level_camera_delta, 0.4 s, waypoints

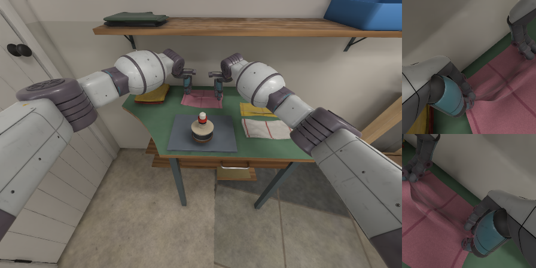R 107 477 788, 0 100 0, -11 0 99, 18, tips 21 39 153, 30 77 155, 6 77 154. L -84 460 806, 0 100 4, -20 4 -98, 0, tips 21 -55 151, 30 -66 154, 6 -68 153. Base. Head 2 46. Camera 1240, 0 72 70, 100 0 0

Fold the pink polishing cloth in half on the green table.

R500504500500500500505t501497500i500502500m500502500 L500500501499500500500t503485494i499512495m500505498 B500500500
